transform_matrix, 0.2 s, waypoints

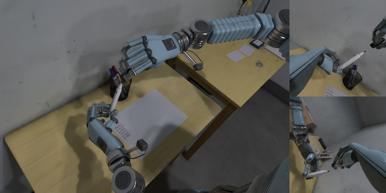R 586 146 289, 41 44 -80, -9 89 44, 4, tips 17 81 126, 25 102 127, 6 102 127, -11 96 122, -28 99 106. L 595 205 140, 36 -88 -32, -93 -36 -5, 10, tips 17 -74 126, 25 -100 127, 6 -101 127, -11 -94 122, -28 -97 106. Camera 320 438 665, 36 -54 -76, -68 -71 18
right matrix: -0.907 -0.092 0.411 0.586 0.107 0.893 0.437 0.146 -0.407 0.440 -0.800 0.289; gripper: 0.004; thumb: 0.017 0.081 0.126; index: 0.025 0.102 0.127; middle: 0.006 0.102 0.127; ring: -0.011 0.096 0.122; little: -0.028 0.099 0.106
left matrix: 0.069 -0.932 0.356 0.595 -0.313 -0.359 -0.879 0.205 0.947 -0.051 -0.317 0.140; gripper: 0.010; thumb: 0.017 -0.074 0.126; index: 0.025 -0.100 0.127; middle: 0.006 -0.101 0.127; ring: -0.011 -0.094 0.122; little: -0.028 -0.097 0.106

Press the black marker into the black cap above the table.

right matrix: -0.907 -0.092 0.412 0.586 0.108 0.893 0.436 0.147 -0.408 0.440 -0.800 0.289; gripper: 0.000; thumb: 0.020 0.096 0.119; index: 0.024 0.089 0.123; middle: 0.006 0.094 0.124; ring: -0.011 0.096 0.123
left matrix: 0.090 -0.916 0.392 0.590 -0.261 -0.402 -0.878 0.203 0.961 -0.023 -0.275 0.142; gripper: 0.000; thumb: 0.020 -0.091 0.119; index: 0.023 -0.087 0.124; middle: 0.006 -0.092 0.124; ring: -0.011 -0.094 0.123
